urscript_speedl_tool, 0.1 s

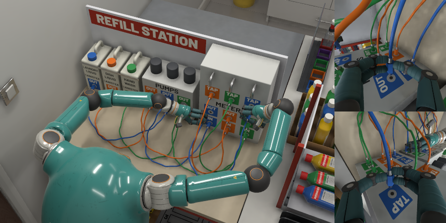R 285 1372 1088, -44 79 42, -75 -58 31, 8, tips 0 -14 129, 12 9 131, -12 12 131. L 117 1489 1170, 87 48 -15, -43 86 28, 7, tips 0 13 130, 12 -10 131, -12 -12 131. Base. Camera 1623, -3 77 64, 100 3 0

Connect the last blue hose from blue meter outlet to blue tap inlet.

speedl(in_tool([-0.005, -0.002, 0.010, 0.00, 0.00, 0.00]), a=5) # right
rq_move(255) # right
set_thumb([0.000, 0.000, 0.000]) # right
set_index([0.000, 0.000, 0.000]) # right
set_middle([0.000, 0.000, 0.000]) # right
speedl(in_tool([0.008, -0.013, 0.041, 0.00, 0.00, 0.00]), a=5) # left
rq_move(255) # left
set_thumb([0.000, 0.000, 0.000]) # left
set_index([0.000, 0.000, 0.000]) # left
set_middle([0.000, 0.000, 0.000]) # left
set_base([0.000, 0.000, 0.00])
